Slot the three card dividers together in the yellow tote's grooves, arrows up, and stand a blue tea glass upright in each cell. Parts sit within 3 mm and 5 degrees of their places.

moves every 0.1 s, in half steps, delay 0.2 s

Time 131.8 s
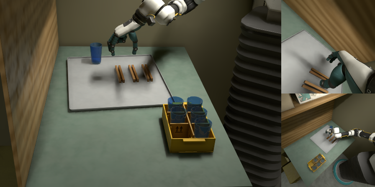C530 R488655607499600507400499494070t515504625i524589626m506589626r490540566l479540559e556618674

R461496555497542500500
R461496555497542500500
R461496555497540500500
R461498555497540500500
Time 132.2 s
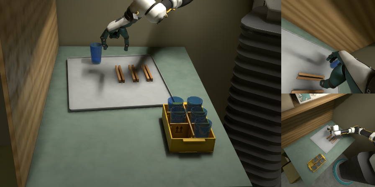C530 R481655617500600505402499519070t515504625i524589626m506589626r490540566l479540559e553613676

R461498555498540503500
R462498557498542503500
R462500557499542502500
R462502557499542502500
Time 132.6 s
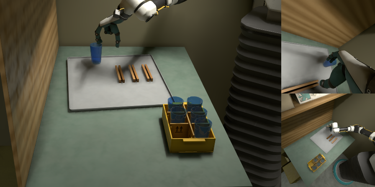C530 R472655628501600502411500545070t515504625i524589626m506589626r490540566l479540559e550609675

R461504555499540502500
R470502543498532503500
R486500522
R500498507
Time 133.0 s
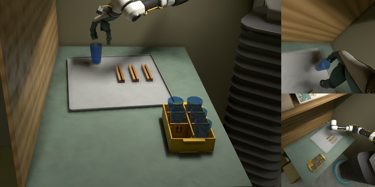C530 R464656639501600501428500569070t515504625i524589626m506589626r490540566l479540559e549611670

R504496501502500501500
hold
hold
R487508510500506500500
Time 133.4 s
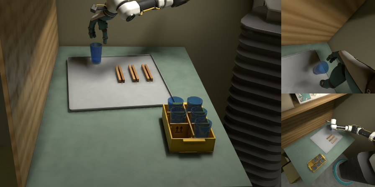C530 R462656642500600500433500574070t515504625i524589626m506589626r490540566l479540559e548611668

R474516521500512500500
R481514515500510500500
R495504506
hold
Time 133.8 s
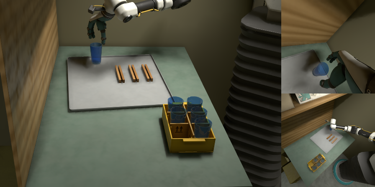C530 R459658644500600500436500577070t515504625i524589626m506589626r490540566l479540559e548612664

hold
hold
hold
R503508500
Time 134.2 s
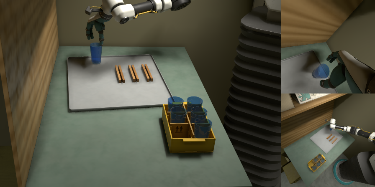C530 R458659645500600500437500578070t515504625i524589626m506589626r490540566l479540559e548613663

R503520500498502499500t500504500i500496500m500495500
R503530500
R502528501t500504500i500496500m500495500
R503520500t500504500i500496500m500495500
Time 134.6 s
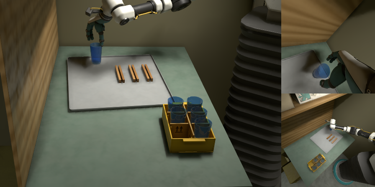C530 R458661645500600500438500578068t515505625i524589626m506588626r490540566l479540559e548614662

R503512500t500504500i500495500m500495500
R503506500t500504500i500495500m500495500
R503502500t500504500i500495500m500494500
Rt500504500i500495500m500494500
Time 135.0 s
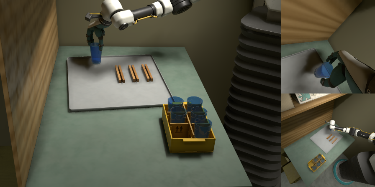C530 R458666645501600499438501578057t515510625i524583626m506581626r490540566l479540559e549616659

R504498501t500504500i500495500m500494500
Rt500499500i500494500m500500499
Ri500494500
Rt500504500i500499500m500497499
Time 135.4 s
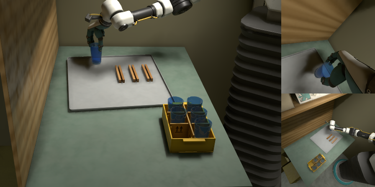C530 R458667645500600500438501578049t515513625i524576626m506576626r490540566l479540559e549616659

R503486500t500510499i499498499m500494499r500500498l500500499
R503466500500498500500t501515499i499496499m500492499r500500497l500500497
R507448480502492501500r500500497
R514442448500480500500t501513498i499494499r500500497l501500498
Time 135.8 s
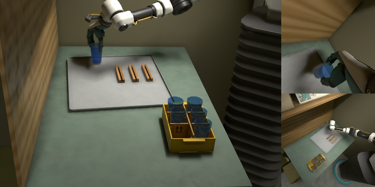C530 R458667645501600499438501578048t515512625i524575626m506575625r490540566l479540559e549616659

R522450414500470500500m500492498r500500497l501501498
R528460393500466500500r500500497l501501498
R533472384500464500500r500500497l500500498
R535480381500462500500r500500497l500500498
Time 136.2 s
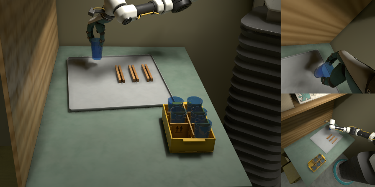C530 R460657637500600500429500570046t515514624i524574625m506575626r490540562l479540556e549615661

R534482383500464500500
R535484384500464500500r500501498l500501498
R537484385499464502500
R541486386499464502500
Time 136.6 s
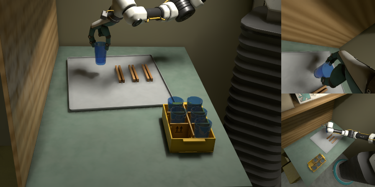C530 R467653610500600500412500548046t515514624i524574625m506575626r490540558l479540553e553623645

R544484385498464499500t500513499r499501499l500501499
R546484387498464499500
R549484389500464500500
R552484391500466500500i500495499r500502499
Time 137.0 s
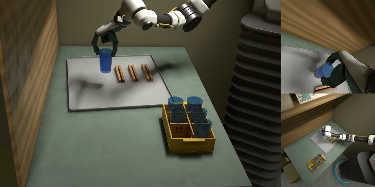C530 R474651590500600500404500528046t515514624i524574625m506575626r490541557l478541552e557626634

R557484392500466500500
R560484395499464502500
R564486396499464502500
R567484398497464500500
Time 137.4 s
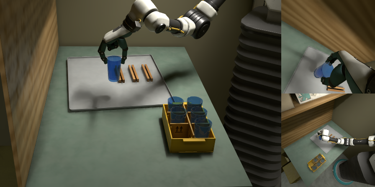C530 R483649568500600501400500504046t515513624i524574625m506575626r490543556l478542551e564628618

R570484398498466499500
R572484402500466500500
R577484402500464500500
R580486408500464500500
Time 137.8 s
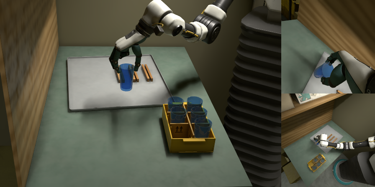C530 R498646545500600500403500477046t515513624i524574625m506575626r490543556l478542551e575627603

R582484409500466500500
R582484412500466500500
R585484411498466499500
R585486411497466500500
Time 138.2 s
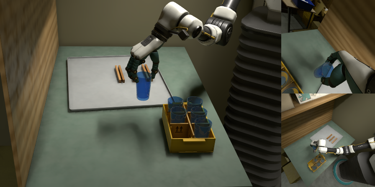C530 R511644528500600501410500457046t515513624i524574625m506575626r490543556l478542551e582625595

R586488412500466500500
R585490414500466500500
R580494420500468500500
R568502434497476500500
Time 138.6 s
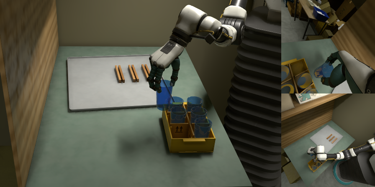C530 R527642510500600501423500437046t515513624i524574625m506575626r490543556l478542551e592621585

R545504457497486500500
R523504480
R508498496
hold
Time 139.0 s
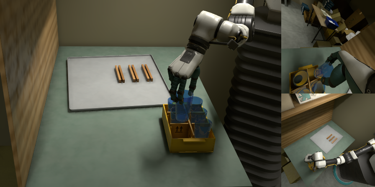C530 R540643497499600500435500424046t515513624i524574625m506575626r490543556l478542551e598616579

hold
R500522497503500502500
R499548494505502506500
R498568496505502506500
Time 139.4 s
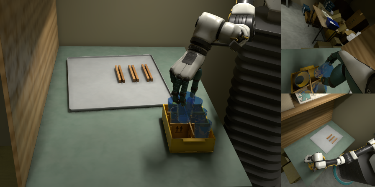C530 R541643496500600500435500424046t515513624i524574625m506575626r490543556l478542551e598616579

R501572498
R502566501
R503554502
R503538502
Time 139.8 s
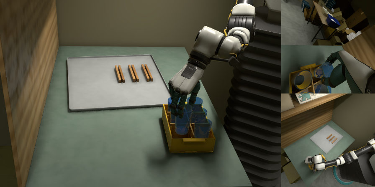C530 R540655495497600503434500424046t515513624i524574625m506575626r490543556l478542551e598617580

R503528502t502513499m500492498
R503520500
R503514500t501510499i499496500m500494498
R503506500t499503500i500499500m500498500
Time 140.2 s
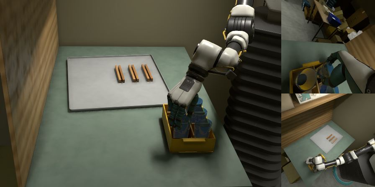C530 R540665495497600503435500424046t515513625i524574625m506575626r490543556l478542551e598619581

R502502501t499499500i500501500m500501500
Rt499497500i500503500m500503500
Rt500495500i500505500m500505500
Rt500492500i500510500m500511500r500498504l501498502
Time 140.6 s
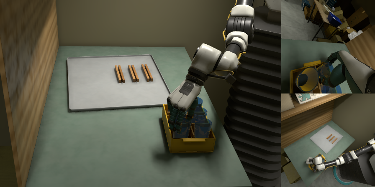C530 R540667495497600503434500424049t515512625i524575625m507576626r490543556l478542551e598619581

Rt500497500m500508500r500499503l500499503
Rr500498507l501498506
R503486502r500500504l500499504
R504468501t500501500r500500504
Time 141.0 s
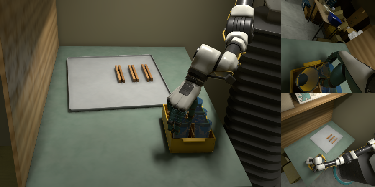C530 R540668495497600503434500424064t515506625i524584625m507585626r490542559l479541553e598619581

R504446508t500490500i499511500m500511500r500500502l500500502
R502430524r500500502
R501426551r500500502l500500502
R502430577
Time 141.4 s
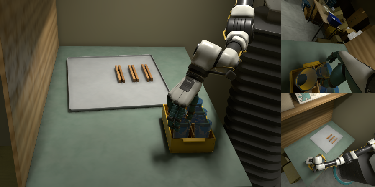C530 R540663495496600503434500424069t515505625i524589626m507589626r490541564l478540557e599619581

R501436594r500499501
R501440598
R501444591
R501452578
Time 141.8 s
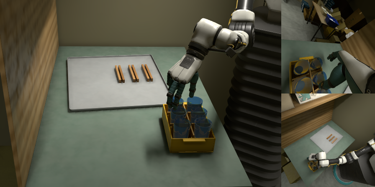C530 R540649509496600502434499425085t515497625i523596625m507597626r490541566l478540559e601626587

R502466554
R501484526
hold
hold
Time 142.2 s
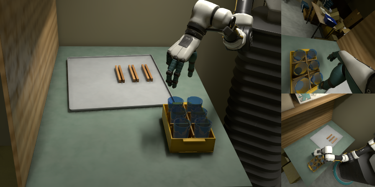C530 R540640524496600502435499424085t515497625i523596625m507597626r490540566l478540559e602632593

R503496500
hold
hold
hold
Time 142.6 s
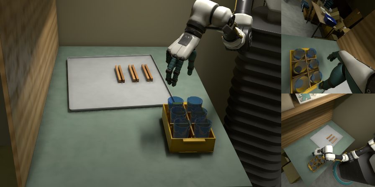C530 R540640525497600503434500424085t515497625i523596625m507597626r490540566l478540559e601632594

hold
hold
hold
hold
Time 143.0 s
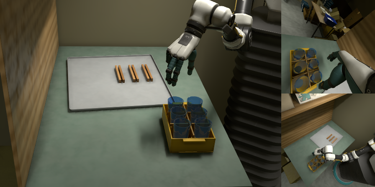C530 R540640525497600503434500424085t515497625i523596625m507597626r490540566l478540559e601632594

hold
hold
hold
hold
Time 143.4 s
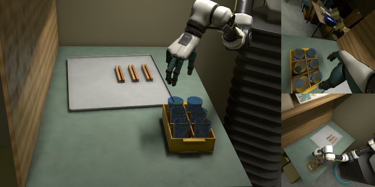C530 R540640525497600503434500424085t515497625i523596625m507597626r490540566l478540559e601632594

done
